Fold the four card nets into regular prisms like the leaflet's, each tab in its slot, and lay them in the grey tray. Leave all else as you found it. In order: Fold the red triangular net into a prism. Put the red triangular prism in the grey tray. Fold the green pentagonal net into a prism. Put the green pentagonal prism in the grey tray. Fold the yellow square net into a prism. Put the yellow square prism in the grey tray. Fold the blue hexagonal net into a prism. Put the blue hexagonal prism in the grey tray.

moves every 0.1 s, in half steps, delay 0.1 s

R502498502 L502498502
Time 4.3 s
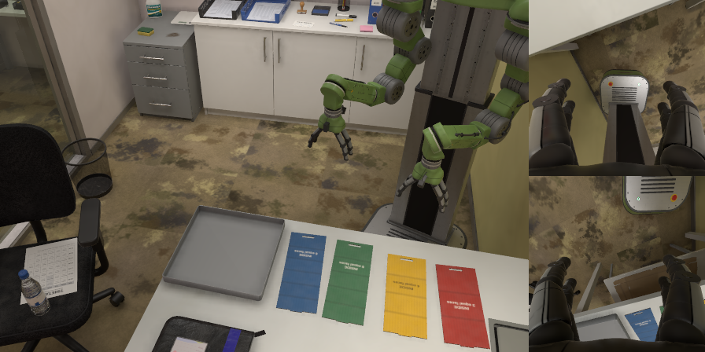C540 R552773613500600500584500445126t518426647i518574647m482574647r482426647e608738658 L625786558500600500416500555126t518574647i518426647m482426647r482574647e686743601

R502494502 L502494502
R502484502e500484500 L502484500e500484500
R502468500e500470500 L500468500e500470500
R502452500e500456500 L500452500e498458500
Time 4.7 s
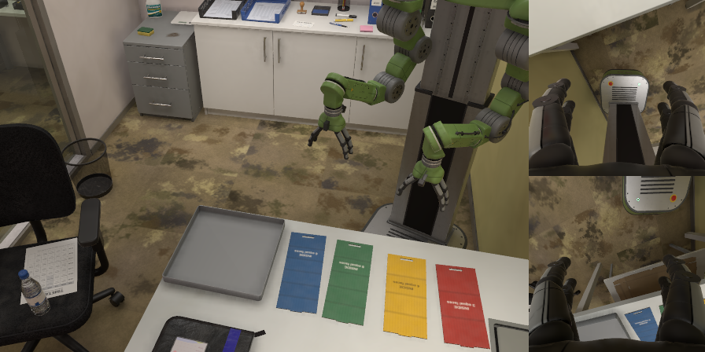C540 R552771613500600500584500445126t518426647i518574647m482574647r482426647e608737658 L625784558500600500416500555126t518574647i518426647m482426647r482574647e686742601

R502444502e500448500 L502446502e500452500
R500446502e500448500 L502448502e500450500
R502450502e500452500 L502452502e500452500
R502454500e500454500 L502452502e500454500
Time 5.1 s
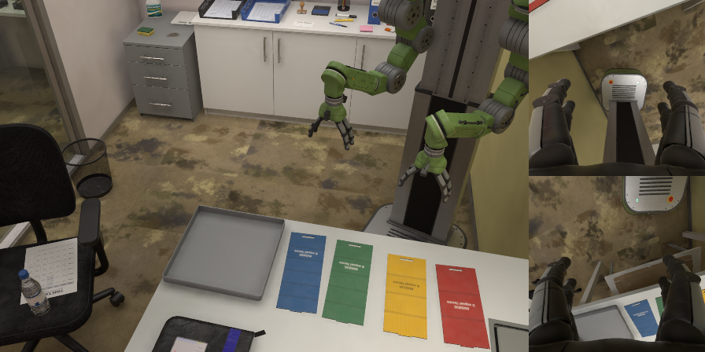C540 R552760613500600500584500445126t518426647i518574647m482574647r482426647e608727658 L625774558500600500416500555126t518574647i518426647m482426647r482574647e686733601

R502456500e500456500 L502454500e500454500
R502456502e500456500 L502456500e500454500
R502454502e500456500 L502454502e500454500
R502458502e500460500 L502460502e502458500
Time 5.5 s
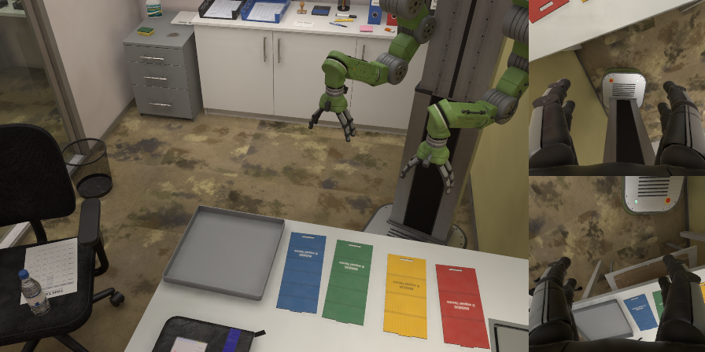C540 R552751613500600500584500445126t518426647i518574647m482574647r482426647e608717658 L625764558500600500416500555126t518574647i518426647m482426647r482574647e686723601

R502472502e502470502 L502472502e502466502
Re500486500
hold
hold
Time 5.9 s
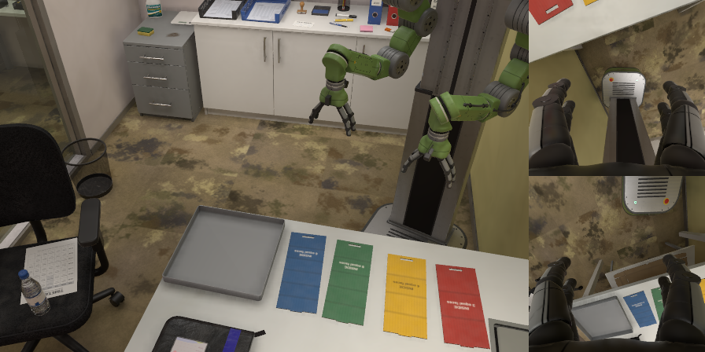C540 R552746613500600500584500445126t518426647i518574647m482574647r482426647e608711658 L626760558500600500416500555126t518574647i518426647m482426647r482574647e686716601

hold
R502498500
B502498500
B508493500
B516487500
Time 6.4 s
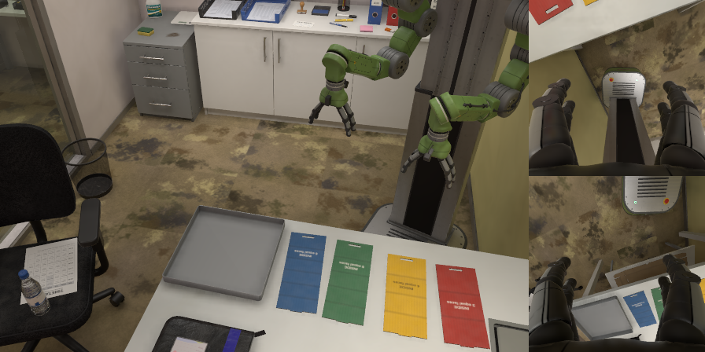C540 R552746613500600500584500445126t518426647i518574647m482574647r482426647e608711658 L625760558500600500416500555126t518574647i518426647m482426647r482574647e686717601

B525481500
B532475500
B538469500
B544465499
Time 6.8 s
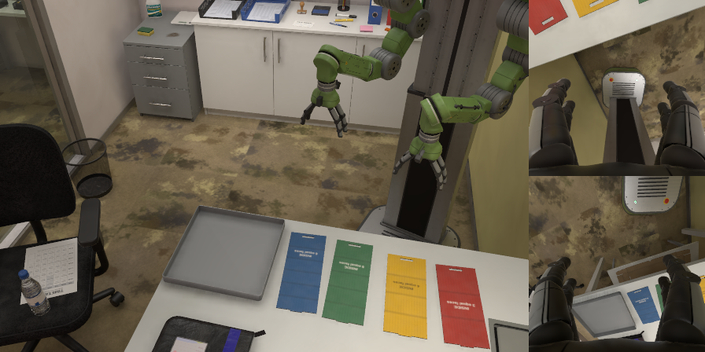C540 R542746609500600500584500445126t518426647i518574647m482574647r482426647e597711654 L615759555500600500416500555126t518574647i518426647m482426647r482574647e675717597

B549461499
B552458500
B555456500
B556455500
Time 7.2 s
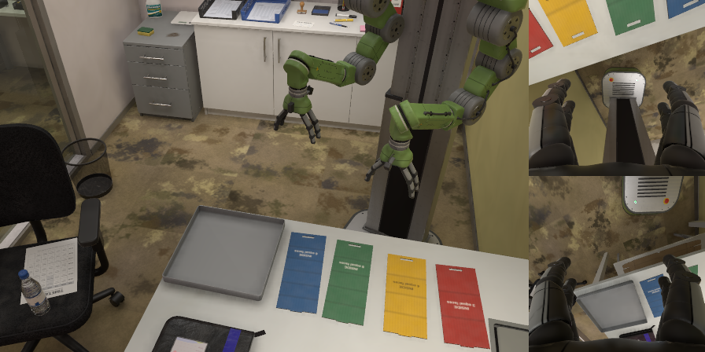C540 R518746601500600500584500445126t518426647i518574647m482574647r482426647e573711646 L591760547500600500416500555126t518574647i518426647m482426647r482574647e652717589

B557455499
B556455499
B555456499
B551459500
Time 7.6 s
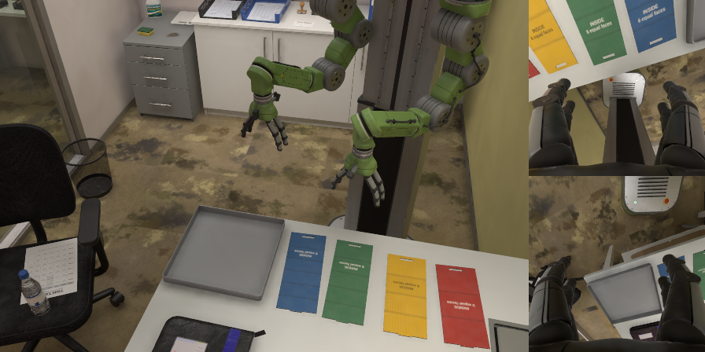C540 R489746592500600500584500445126t518426647i518574647m482574647r482426647e545711637 L562760538500600500416500555126t518574647i518426647m482426647r482574647e623717580

B547463500
B542467500
B536471500
B529477500
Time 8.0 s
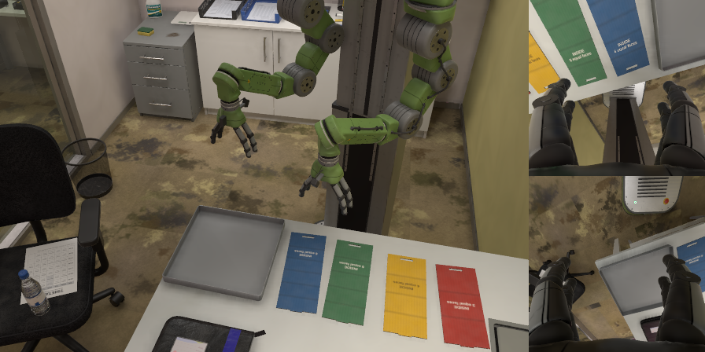C540 R465747585500600500583500445126t518426647i518574647m482574647r482426647e522711630 L538760530501600500417500555126t518574647i518426647m482426647r482574647e600716572

B521483500
B513489500
hold
hold
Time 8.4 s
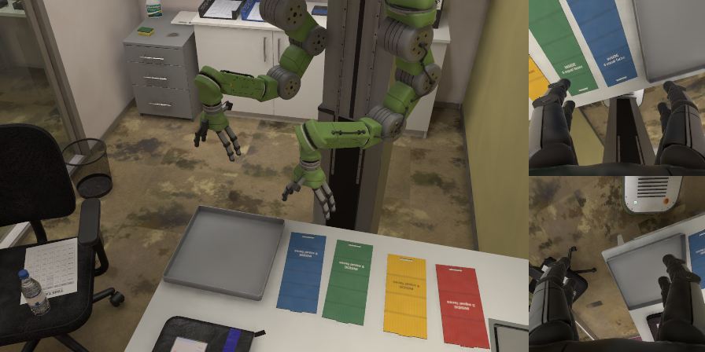C540 R453747581500600500584500445126t518426647i518574647m482574647r482426647e510711626 L526760526501600500416500555126t518574647i518426647m482426647r482574647e588716569

hold
hold
hold
hold
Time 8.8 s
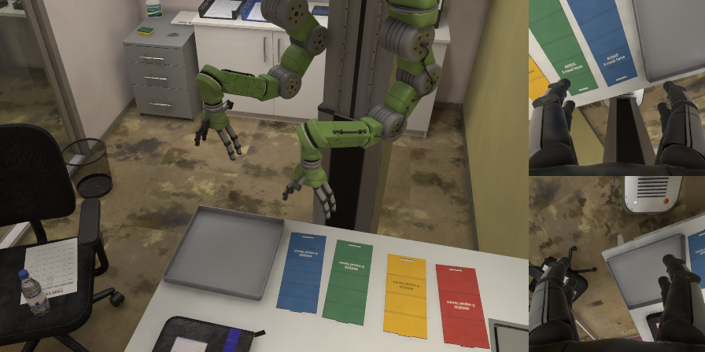C540 R454746581500600500584500445126t518426647i518574647m482574647r482426647e510711626 L527759526500600500416500555126t518574647i518426647m482426647r482574647e588716569

hold
hold
hold
hold
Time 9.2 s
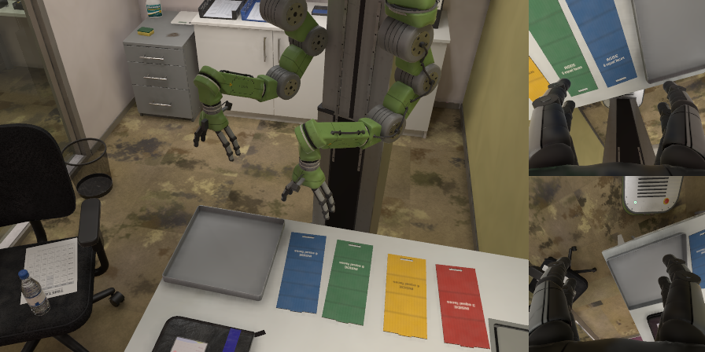C540 R453746581500600500584500445126t518426647i518574647m482574647r482426647e509711626 L526760526500600500416500555126t518574647i518426647m482426647r482574647e588717568

hold
R486496486504496508500t500505500i500495500m500495500r500505500 L514500486492496500500
R469494469506492516500t500511500i500489500m500489500r500511500e478498480 L529500471484492498500
R453490451509488524500t500512500i500489500m500489500r500511500e471492469 L547500457476488497500
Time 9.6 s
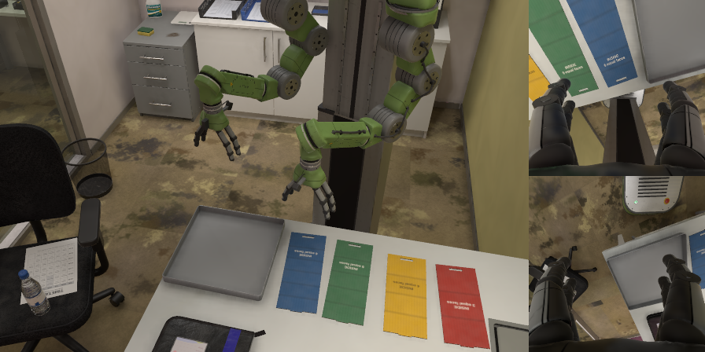C540 R453746580498600501584502446126t518427647i518573647m482573647r482427647e509711625 L527759525500600498416501554126t518574647i518426647m482426647r482574647e588717569

R443488441511486530500t500510499i500489499m500489499r500511499 L557500447472484495500
R437486435511484534500t500507500i500489500m500489500r500511500 L563502439468482495500
R435486435511484534500t500505500i500489500m500489500r500511500 L563502437466484495500
R435488435513484534500t500505500i500488500m500488500r500512500 L565502439464484495500
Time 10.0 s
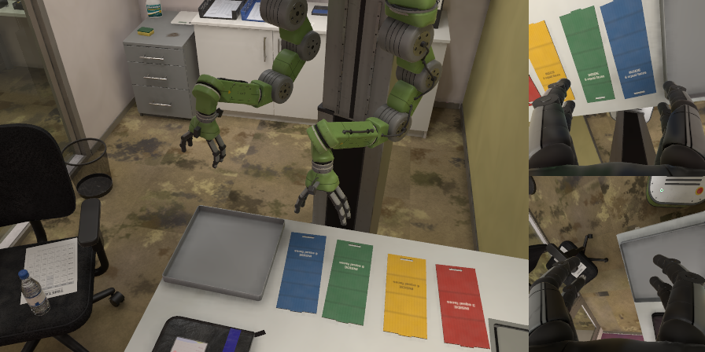C540 R441744569479598508586522455101t518441646i518558647m482558647r482442647e502711617 L538760514504598480411512544126t518574647i518426647m482426647r482574647e594719573

R435488435513484536500t500506500i500489500m500489500r500511500 L563500439464482495500
R441486437511482536500t500507500i500489500m500489500r500511500 L563500439466482495500
R447486441509482536500t500508500i500488500m500488500r500512500 L563502439466482495500
R453488443507480534500t500509500i500488500m500488500r500512500 L563502439464484495500
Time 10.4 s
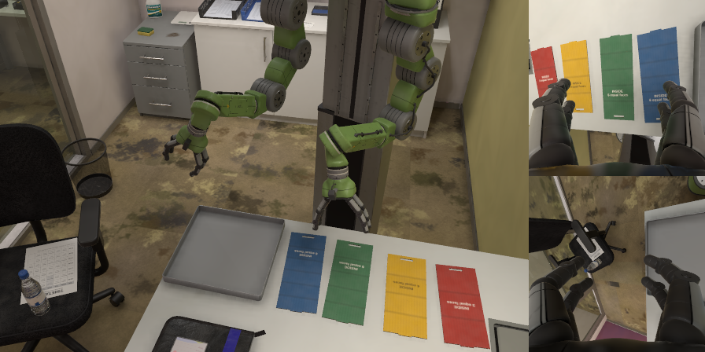C540 R427742555456589513583546468081t518448647i518545647m482545647r482455647e496712606 L551760501510591459407524529126t518574647i518426647m482426647r482574647e599721578

R457490447507480534500t500509500i500488500m500488500r500512500 L561502439464484495500
R469490453507478534500t500509500i500488500m500488500r500512500 L561502439464482495500
R483492460505474532500t500510500i500495500m500495500r500505500 L563502439464482495500
R493494464503472532500t500512500i500495500m500495500r500505500 L563502439466482495500
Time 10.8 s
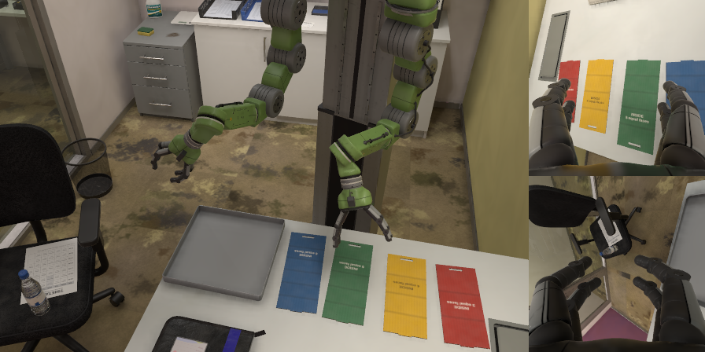C540 R418739544435576511574565482057t518459647i518531647m482531647r482469647e495714601 L564760487519578441406531511126t518574647i518426647m482426647r482574647e602723582

R497494468503472530500t500512500 L561502439466484495500
R507494474503472530500t500503499i500492498m500492498r500508498 L561502437464484495500
R516494478501470528500t500509497i500482495m500482495r500518495 L561502437464484495500
R526496483499470526500t500502500i500498500m500498500r500502500 L563502437464482495500
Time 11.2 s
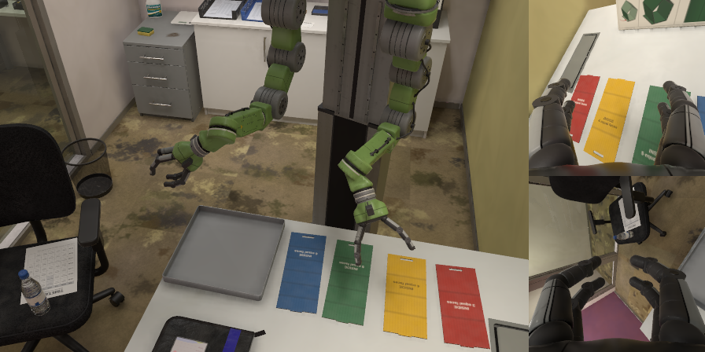C540 R416738536420560499560580497039t518471647i518526647m482526647r482474647e499718604 L577760474530562427407535492126t518574647i518426647m482426647r482574647e601725584

R528496485499470526500t500508499i500494499m500494499r500506499 L565504437466484495500
R534496489499468524500t500499502i500510503m500510503r500490503 L569512437466488493500
R540496493499466524500t500499501r500493501 L577518440468492493500
R548496497500466522500 L585530450472502491500
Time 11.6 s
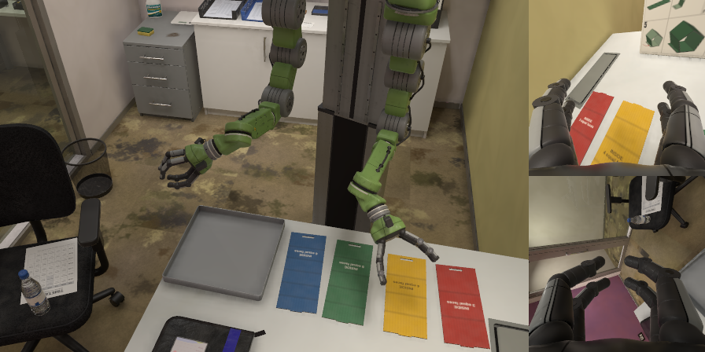C540 R422736532413546481545589509026t518477646i518519645m482519645r482481645e505722614 L591761461540543419410534473126t518574647i518426647m482426647r482574647e597728582

R552498499500466522500i500503500 L589542462480512490500
R554498499498466520500m500501500 L588556480490522490500
R554498501498466520500 L588564496496530490500
R558496501498466520500 L586566518502534494500
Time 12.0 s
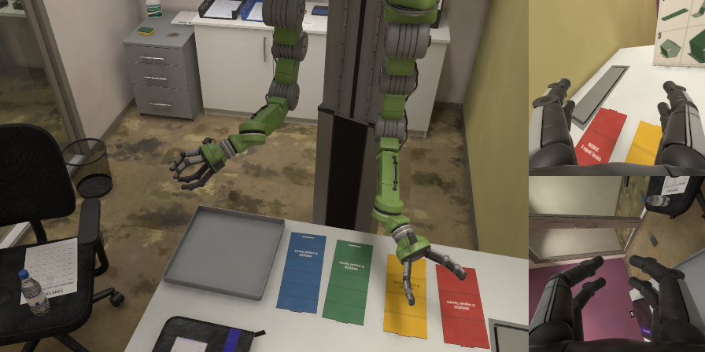C540 R432736531414533460528594517035t518474647i518526647m482526647r482474646e511725628 L608769452537528411410536474126t518574647i518426647m482426647r482574647e594730581

R560498503498466520500 L583562536506534500500
R560498505498464518500 L577548556508528510500
R560498505498464518500e513498540 L568540575510524520500e480470488
R560498505498464518500e509504532 L558532587513518526500e482474488
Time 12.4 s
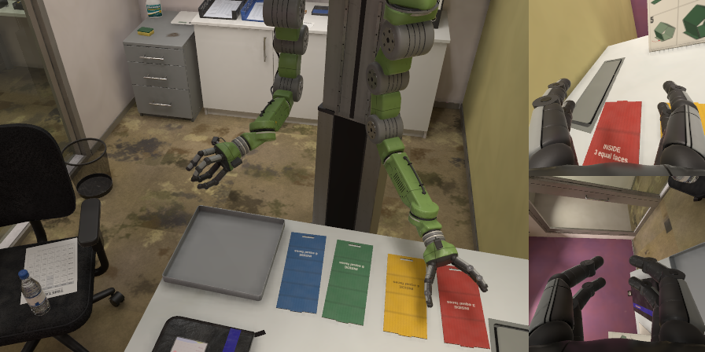C540 R445735530423521440510597521035t518474647i518526646m482526647r482474646e515724642 L625781458516531406407536496126t518574647i518426647m482426647r482574647e589728581

R560496503496464518500 L552526593513516530500e486482484
R560498501496462518500 L548524595515514530500
R558496499496462516500 L546522593515512530500
R558494495496464516500 L538520579513510526500
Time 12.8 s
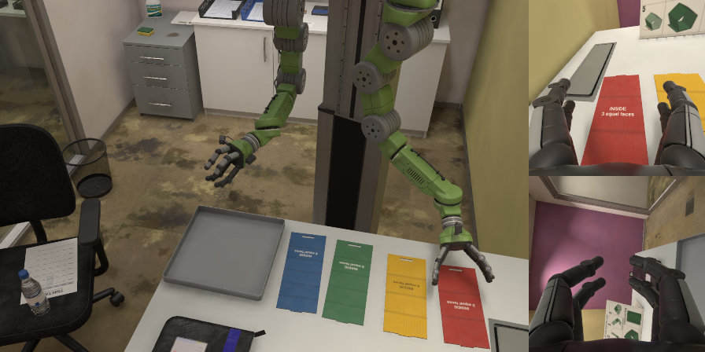C540 R457734530438511422493598519035t518474647i518526646m482526647r482474646e518723653 L635787477497540408402516510126t518574647i518426647m482426647r482574647e587724578

R558492493494464514500 L531514557510508520500
R556492491494462512500 L517508530506506512500
R554492491494462510500
R552488487492462510500e518486494
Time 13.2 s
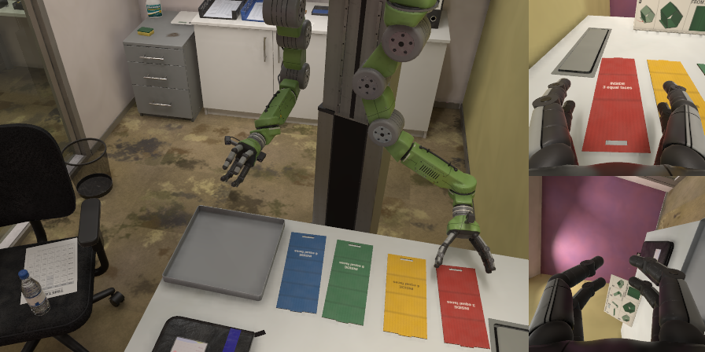C540 R470732528460503409479597513035t518474647i518526646m482526647r482474646e522721657 L641791490486545412401500516126t518574647i518426647m482426647r482574647e590724574

R552488485492462510500
R550488483492460508500
R550486481492460506500
R549486477490460504500
